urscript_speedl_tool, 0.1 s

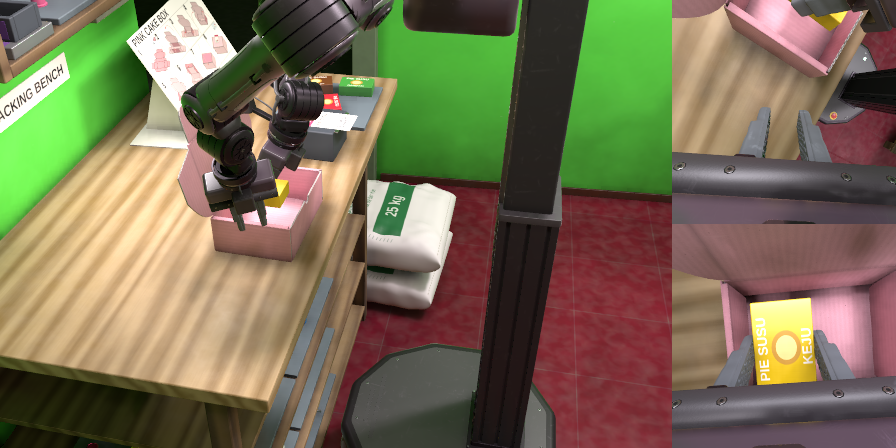R -155 766 1219, -40 91 10, 26 0 97, 56. L -158 733 1063, 8 94 33, 97 -14 18, 27. Base. Camera 1710, -1 57 82, 100 2 0

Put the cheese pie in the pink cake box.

speedl(in_tool([-0.077, -0.006, 0.151, 0.02, -0.01, -0.09]), a=5) # right
rq_move(129) # right
speedl(in_tool([-0.003, -0.002, 0.000, 0.00, 0.00, 0.00]), a=5) # left
rq_move(192) # left
set_base([0.000, 0.000, 0.00])
